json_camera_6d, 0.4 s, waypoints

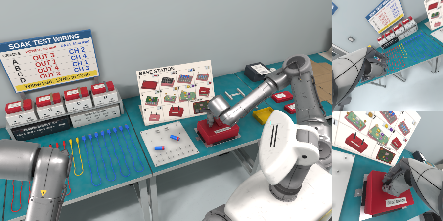R 225 64 1339, 2 76 64, 13 -64 76, 7, tips 16 38 134, 26 61 136, 6 62 135, -11 44 70. L -338 190 727, 2 76 64, 54 54 -65, 0, tips 27 -85 103, 30 -114 134, 6 -44 70, -11 -41 63. Base. Camera 998, -1 -76 -65
{"right": {"position": [0.225, 0.064, 1.339], "rotation": [-0.991, -0.071, 0.111, 0.131, -0.640, 0.757], "gripper": 0.007, "thumb": [0.016, 0.038, 0.134], "index": [0.026, 0.061, 0.136], "middle": [0.006, 0.062, 0.135], "ring": [-0.011, 0.044, 0.070]}, "left": {"position": [-0.338, 0.190, 0.727], "rotation": [0.842, -0.359, 0.403, 0.539, 0.536, -0.650], "gripper": 0.000, "thumb": [0.027, -0.085, 0.103], "index": [0.030, -0.114, 0.134], "middle": [0.006, -0.044, 0.070], "ring": [-0.011, -0.041, 0.063]}, "base": [0.000, 0.000, 0.000]}

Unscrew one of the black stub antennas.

{"right": {"position": [0.225, 0.063, 1.339], "rotation": [-0.949, 0.214, -0.231, -0.315, -0.606, 0.730], "gripper": 0.000, "thumb": [0.018, 0.055, 0.129], "index": [0.024, 0.053, 0.133], "middle": [0.006, 0.055, 0.132], "ring": [-0.011, 0.044, 0.066]}, "left": {"position": [-0.338, 0.189, 0.727], "rotation": [0.842, -0.358, 0.403, 0.539, 0.537, -0.649], "gripper": 0.000, "thumb": [0.027, -0.085, 0.103], "index": [0.031, -0.119, 0.132], "middle": [0.006, -0.043, 0.070], "ring": [-0.010, -0.040, 0.064]}, "base": [0.000, 0.000, 0.001]}
